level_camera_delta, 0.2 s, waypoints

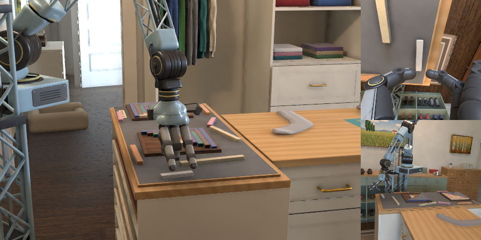R -29 502 1428, 2 100 -7, 30 -7 -95, 21, tips 0 -23 158, 30 122 159, 0 21 161, -30 124 157. Base. Camera 575, 0 26 97, 100 0 0

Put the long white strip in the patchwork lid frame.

R502536502500500500499t500501500i500502498m500499500r500500500 B500500500
